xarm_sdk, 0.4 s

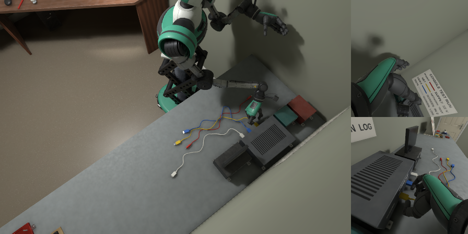R 538 -325 50, 39 -28 -88, -54 -84 3, 19, tips 17 23 106, 17 71 108, 7 44 70, -10 40 61, -22 39 56. L 476 9 436, 50 -86 -12, -85 -51 11, 96, tips 15 12 123, 21 -106 124, 4 -106 125, -13 -107 122, -28 -104 102. Base. Camera 324 -968 1465, -17 35 -92, 95 32 -6
right.set_servo_cartesian([537.7, -324.7, 49.9, 178.2, -28.5, -31.9])
right.set_gripper_position(172)
right.move_thumb(16.5, 23.1, 106.5)
right.move_index(16.7, 71.3, 107.6)
right.move_middle(6.6, 43.7, 70.0)
right.move_ring(-9.7, 40.3, 61.2)
right.move_little(-21.6, 39.0, 56.0)
left.set_servo_cartesian([476.2, 9.0, 436.1, 137.2, -80.8, -16.6])
left.set_gripper_position(850)
left.move_thumb(15.0, 12.0, 123.1)
left.move_index(21.1, -105.7, 124.2)
left.move_middle(4.0, -106.2, 125.3)
left.move_ring(-12.5, -106.8, 121.6)
left.move_little(-28.1, -104.4, 102.2)
base.move(0.0, 0.0, 0.0)

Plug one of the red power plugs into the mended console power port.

right.set_servo_cartesian([514.6, -293.3, 82.7, 178.7, -28.3, -11.5])
right.set_gripper_position(168)
right.move_thumb(16.5, 23.3, 106.0)
right.move_index(16.7, 71.3, 107.7)
right.move_middle(6.6, 43.6, 73.6)
right.move_ring(-9.7, 40.2, 64.0)
right.move_little(-21.2, 39.3, 59.9)
left.set_servo_cartesian([475.7, 9.1, 436.2, 137.3, -80.8, -16.7])
